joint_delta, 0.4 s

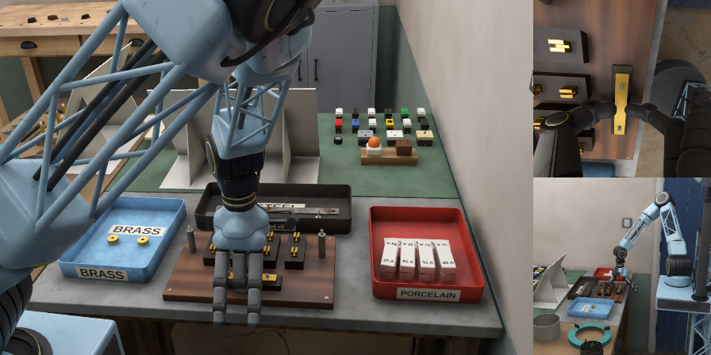R joints 77 44 58 134 -66 40 -153, 462 -220 16, 0 0 -100, -100 -6 0, 11, tips 0 -20 157, 30 117 164, 0 14 159, -30 119 162. Torso joints 469. Camera -278 -450 686, 84 20 -50, 20 -98 -6

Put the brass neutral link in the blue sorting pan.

R503497505500506503495489t500516491i500488508m500474484r500487509
